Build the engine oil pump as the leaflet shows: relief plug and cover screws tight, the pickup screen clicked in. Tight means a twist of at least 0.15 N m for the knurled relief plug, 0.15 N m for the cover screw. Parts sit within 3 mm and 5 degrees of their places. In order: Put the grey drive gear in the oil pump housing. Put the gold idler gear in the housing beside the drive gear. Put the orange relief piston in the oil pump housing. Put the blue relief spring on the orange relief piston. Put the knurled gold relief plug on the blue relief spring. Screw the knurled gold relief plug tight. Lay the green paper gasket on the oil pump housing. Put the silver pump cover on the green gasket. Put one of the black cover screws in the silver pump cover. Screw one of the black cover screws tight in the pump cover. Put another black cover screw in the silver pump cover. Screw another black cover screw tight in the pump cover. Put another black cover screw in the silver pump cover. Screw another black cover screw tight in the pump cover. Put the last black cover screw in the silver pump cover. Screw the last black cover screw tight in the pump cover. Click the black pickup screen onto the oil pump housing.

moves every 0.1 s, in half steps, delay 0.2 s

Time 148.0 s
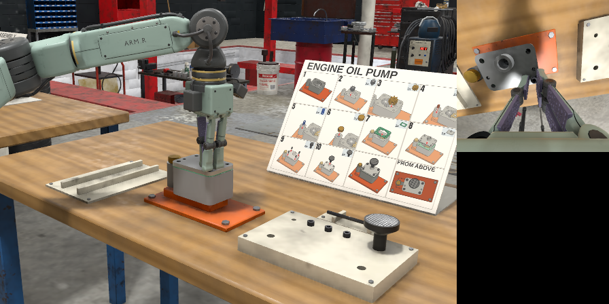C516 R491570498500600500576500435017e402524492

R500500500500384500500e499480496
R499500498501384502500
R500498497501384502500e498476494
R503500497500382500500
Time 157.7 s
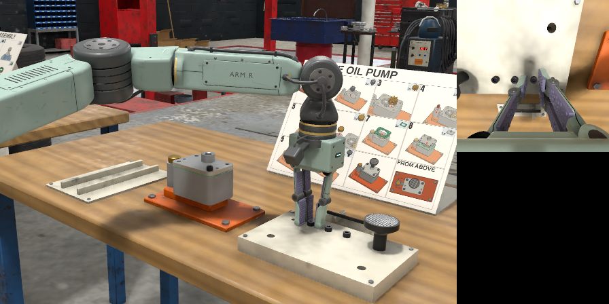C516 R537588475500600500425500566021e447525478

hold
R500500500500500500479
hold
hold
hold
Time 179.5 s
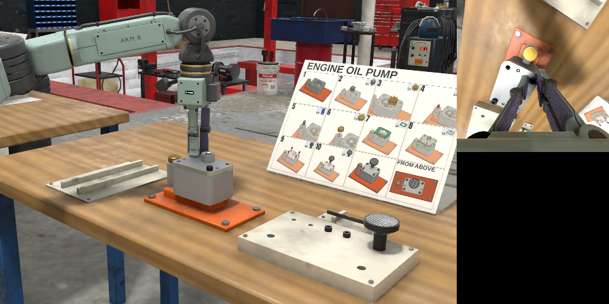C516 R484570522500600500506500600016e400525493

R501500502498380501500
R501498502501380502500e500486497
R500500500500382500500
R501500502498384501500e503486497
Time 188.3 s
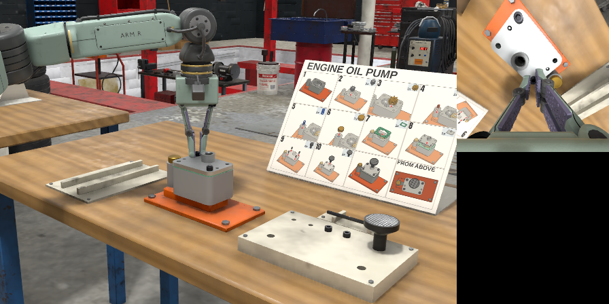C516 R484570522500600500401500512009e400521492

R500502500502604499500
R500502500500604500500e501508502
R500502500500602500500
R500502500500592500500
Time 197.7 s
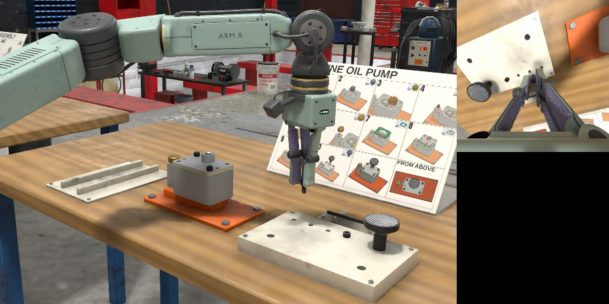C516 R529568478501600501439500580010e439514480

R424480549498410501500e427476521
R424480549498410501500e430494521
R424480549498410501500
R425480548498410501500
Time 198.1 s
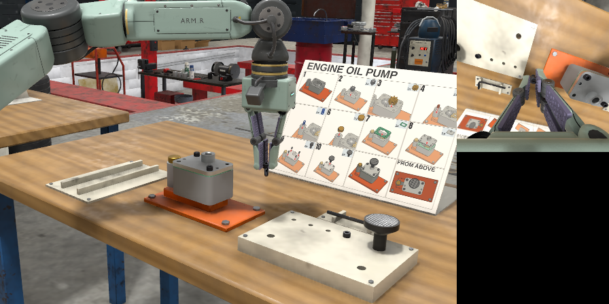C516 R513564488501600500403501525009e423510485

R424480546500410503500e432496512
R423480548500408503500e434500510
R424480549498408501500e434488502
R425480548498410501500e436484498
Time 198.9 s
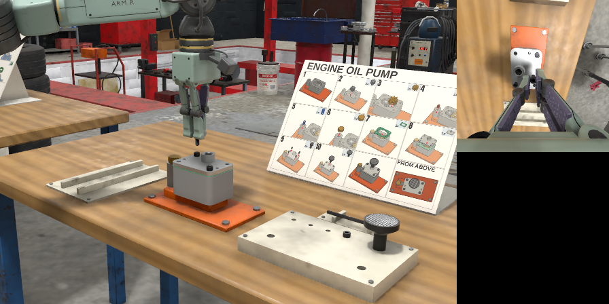C516 R481557508500600500451501413009e394507487

R482546512501476502500
R495536504501492502500
R498514501
hold
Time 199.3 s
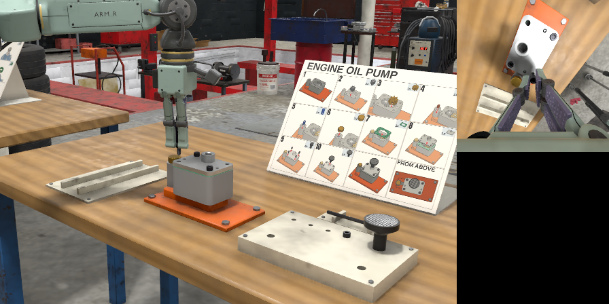C516 R475564512500600500475500403009e389510488

R500500500
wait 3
R502504499
R502510499
R502512499
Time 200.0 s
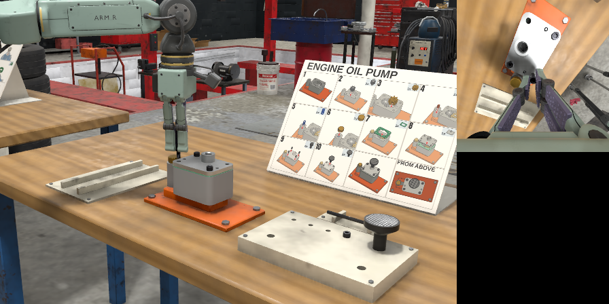C516 R475565512500600500475500403009e389510488

R500510500
R500510500
R500510500
R500510500
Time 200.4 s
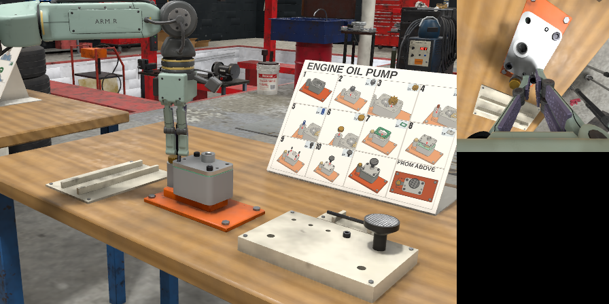C516 R475567512500600500475500403009e388511488

R500510500
R500510500
R500498500
hold
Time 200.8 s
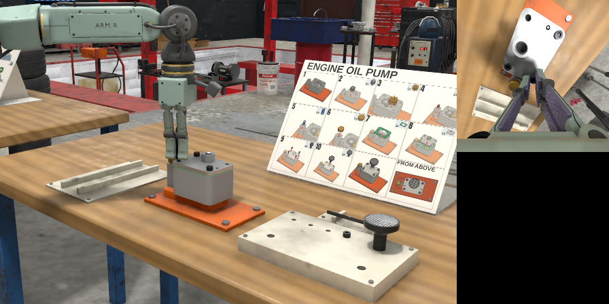C516 R475569512499600500475500403009e388512489

hold
hold
hold
hold
R500498500499548498500
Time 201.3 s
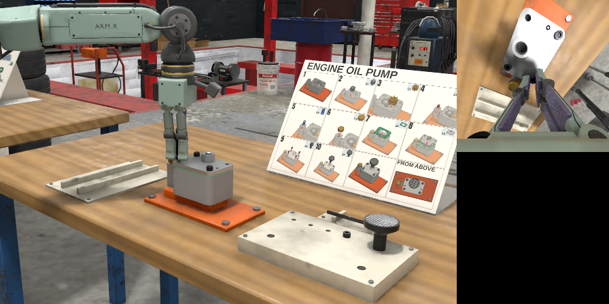C516 R475569512500600500475500403009e388512489

R500500500499594498500e498522507
R500502500500614500500
R500502500502618499500e504524507
R500502500502616499500
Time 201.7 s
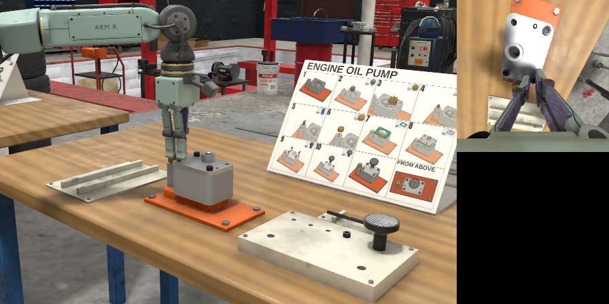C516 R475568512500600500436500423009e388516490

R499500498500616500500e501518504
R500500500500614500500
R499500498500618500500e501518504
R499500498502618499500
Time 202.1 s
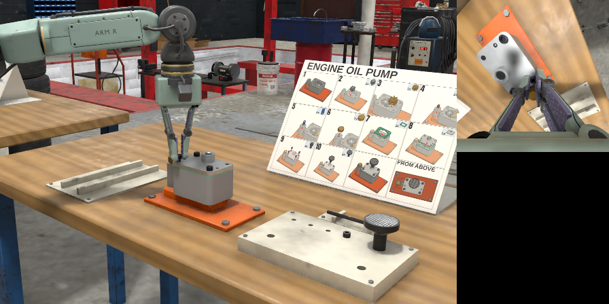C516 R476569512500600500400500497009e389520491

R499500498502616499500e500512503
R499502498500618500500
R497500500500618500500e501510502
R497502500500614500500
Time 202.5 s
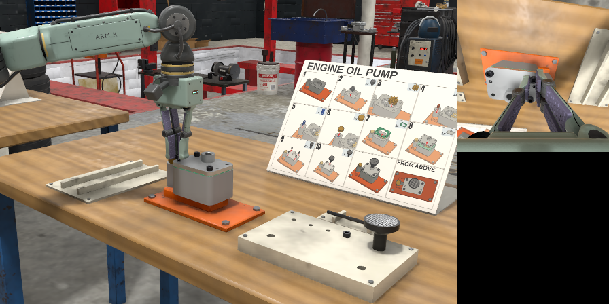C516 R476569512501600500433500574009e389524492

R497500500500616500500e503516503
R497500500500616500500e500498500
R498500501500614500500e493480495
R498500501502614499500
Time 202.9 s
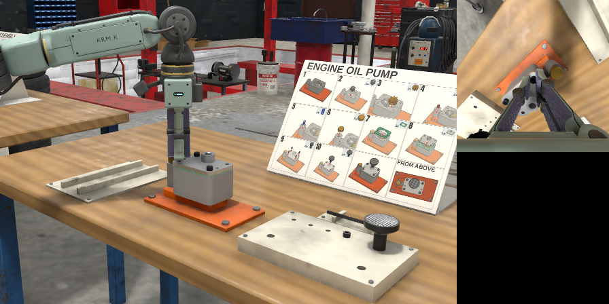C516 R475569512500600500512500599009e389526492

R497500503502616499500e498508501
R498500501500616500500
R498500501500618500500e501508502
R498500501502616499500e495484497
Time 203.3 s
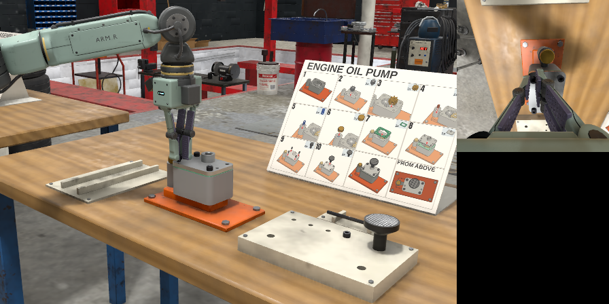C516 R475569512500600500583500556009e389527492

R500500503502616499500e495482497
R500500503500618500500
R500500503500616500500e501510502
R501500502500614497500
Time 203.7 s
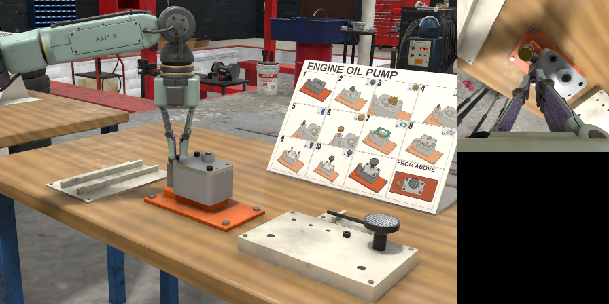C516 R475569512500600500597500474009e389526492

R500500500499608498500e501510502
R500500500500568500500
R500500500500528500500
hold
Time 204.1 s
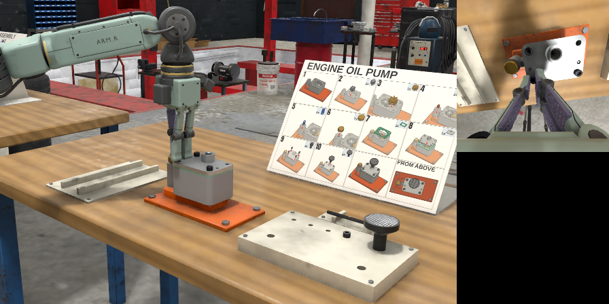C516 R475569512500600500550500413009e389527492

hold
R498500501500452500510
R498500501500404500508e496490498
R497500500500382500500
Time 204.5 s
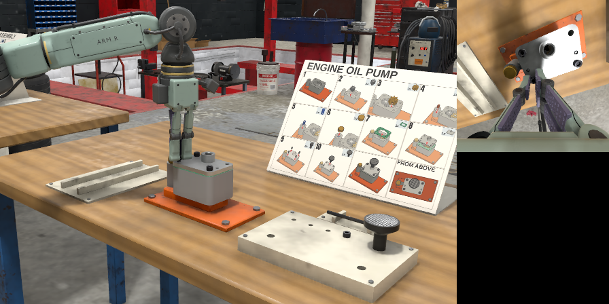C516 R475569512500600500548500412009e389528492

R499500498500380500500e495482497
R502502499500384500500
R500502500498382501500e500484497
R502500499498382501500e499480496
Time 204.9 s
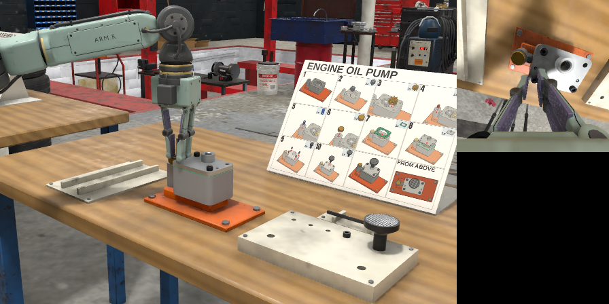C516 R475569512500600500598500479017e388525492

R502498499500380500500
R502498499500382500500e499480496
R500500500498380501500
R500500500498384501500e501478494
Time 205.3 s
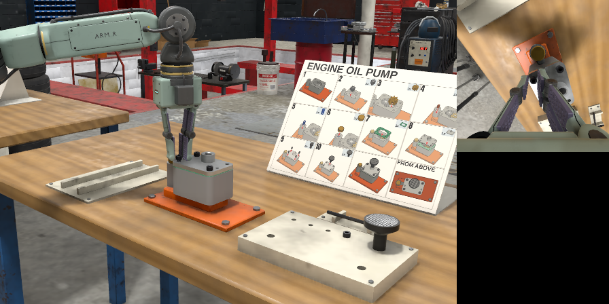C516 R475569512500600500579500561017e388521491

R502500499500384500500
R502500499501382502500e499474493
R502500499500380500500
R503500500500382500500e502474493
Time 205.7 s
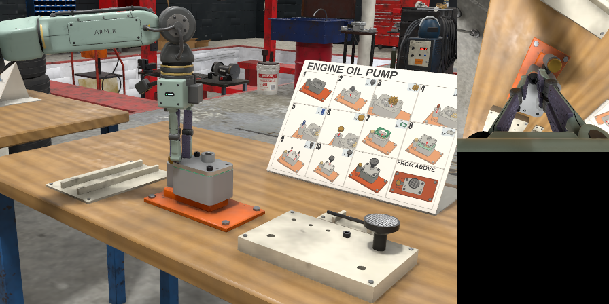C516 R475569512500600500505500600017e388516490

R501500502498382501500
R501498502498382501500e504476492
R501498502500384500500e499496498
R501498502500380500500
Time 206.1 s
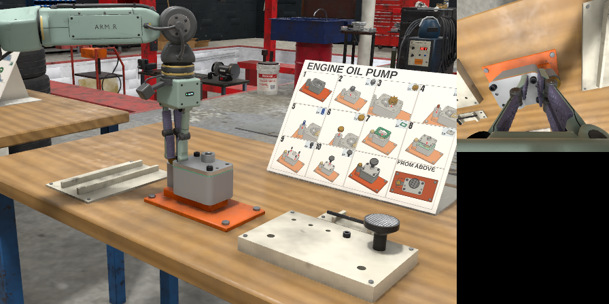C516 R475569512500600500427500569017e389511488

R501500502500382500500
R498500501500382500500e501504502
R498500501500384500500
R498502501498382501500
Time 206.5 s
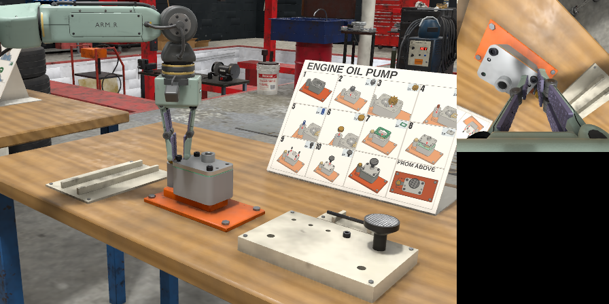C516 R476569512500600500401500488017e388511488

R500500500498382501500e500502500
R500498500500382500500
R498500501500388500500
R498500501500428500500
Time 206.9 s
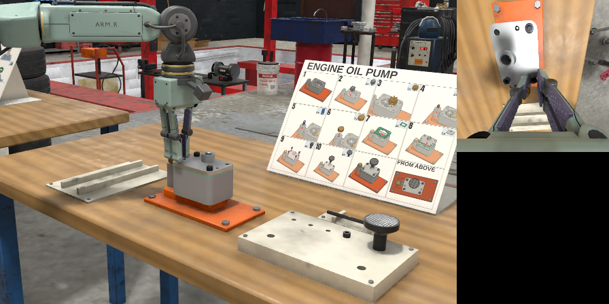C516 R476569512500600500444500417017e388511488

R500500500500472500500
R500500500
hold
R500500500500510500490e502496499
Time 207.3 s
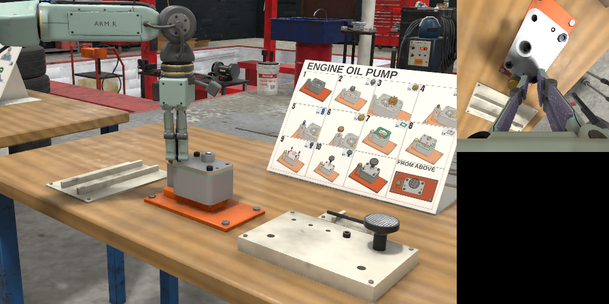C516 R475569513500600500484500401017e388510488

R500500500500548500500e501504502
R502500499500592500500
R500500500500614500500e499524508
R500500500502620499500
